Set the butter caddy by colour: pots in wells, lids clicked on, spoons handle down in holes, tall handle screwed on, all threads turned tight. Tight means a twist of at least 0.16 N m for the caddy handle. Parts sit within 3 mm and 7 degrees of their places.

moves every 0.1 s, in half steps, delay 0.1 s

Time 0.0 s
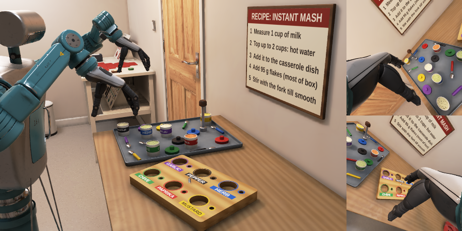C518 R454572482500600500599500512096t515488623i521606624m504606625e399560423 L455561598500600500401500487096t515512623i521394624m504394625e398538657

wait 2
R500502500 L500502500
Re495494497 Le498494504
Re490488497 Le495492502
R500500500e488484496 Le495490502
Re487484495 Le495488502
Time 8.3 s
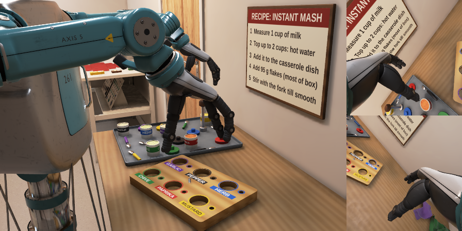C518 R505558386500600499583500555096t515488623i521606624m504606625e419513343 L518567538500600500400500500089t515505625i524403625m506400625e450515599

R446496412502436501500 L474574552500504500500t500497500i500503500m500502500e455518527
R455508430500446500500 L478582543t500490501i500507501m500505500
R466516447499460502500 L483586534500502500500t500496500i500505500m500505500
R481514470499478502500 L486592527500504500500t500497500m500505500
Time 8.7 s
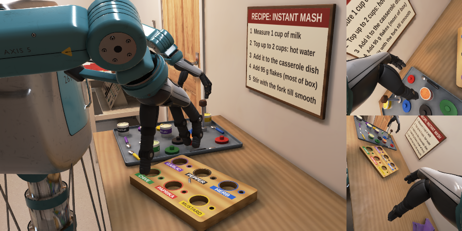C518 R494558369501600500551500586096t515488623i521606624m504606625e413511342 L513586549500600500400500502074t515497625i524409626m506406625e442520604

L489592521t500499500m500502500
R498502499499498502500 L493592514500502500500t500491500i500504500m500505500
L494592508500502500500t500498499
L498582504500502500500t500498499m500504500
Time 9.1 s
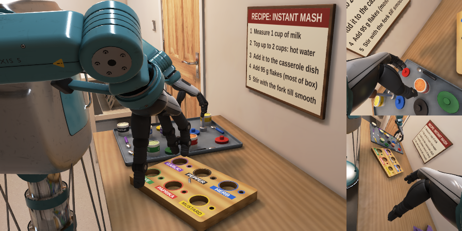C518 R493559368500600500547500588096t515488623i521606624m504606625e413511342 L511603552500600500400500504066t516493625i523412625m506411625e441528603

L499564502500502500500t500498500i500503500m500503500e513522488
L500534500t500491500i500505500m500505500
L500510500t499500500i501500500m500501500
Li500498500m500499500
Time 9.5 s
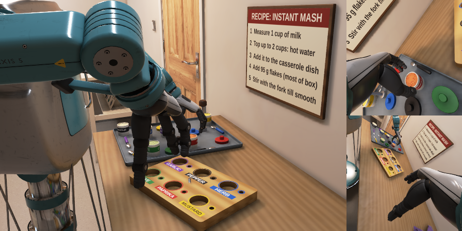C518 R493559368500600500548500588096t515488623i521606624m504606625e414511342 L511614552500600500400500505057t516488624i523417625m506416625e443531602

hold
Lt500502500i500499500
hold
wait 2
L501524503
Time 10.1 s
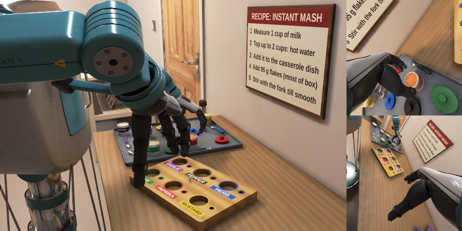C518 R493559368500600500548500588096t515488623i521606624m504606625e414511342 L511614553500600500400500505063t515492624i524414625m506414625e443531602

L501546503t500497500i500502500m500503500
L500548500t500495500m500502500
L501534498t500498500
L500518500t500495500i500503500m500503500
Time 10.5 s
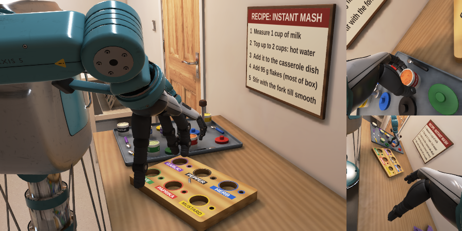C518 R493559368500600500548500588096t515488623i521606624m504606625e414511342 L511623553500600500400500505058t515489624i524416626m506416625e444536599

Lt500501500i500501500m500501500
Lt500501500
Lt500498500i500503500m500503500
Lt500491500i500508500m500509500
Lt500498500i500501500m500501500
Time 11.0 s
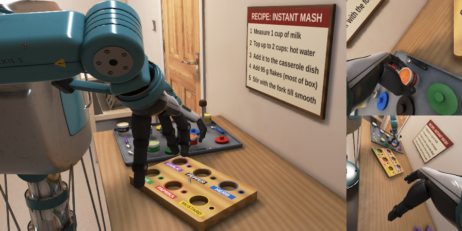C518 R493559368500600500548500588096t515488623i521606624m504606625e414511342 L511624553500600500400500505053t515487624i524419626m506419625e444536599

Lt501492499i500504499m500504499
Lt501486498i499506499m500506498
Lt501481497i499509499m500509498
Lt501483497
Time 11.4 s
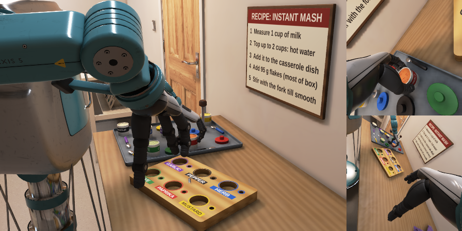C518 R493559368500600500548500588096t515488623i521606624m504606625e414511342 L511624553500600500400500505044t515482624i524423625m506423625e444536599

Lt501481496i499511499m500510498
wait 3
L498472486500502500500
L493444465
L487442428500504500500
